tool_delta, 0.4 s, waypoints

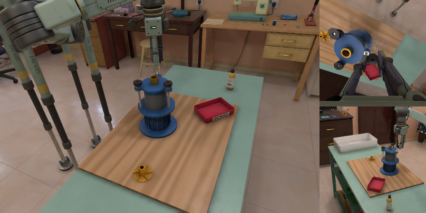R -30 312 734, 0 100 -1, 4 1 100, 27. Base. Camera 572, -4 58 81, 100 6 0

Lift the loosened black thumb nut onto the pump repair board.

R501554555499501591473 B500500500
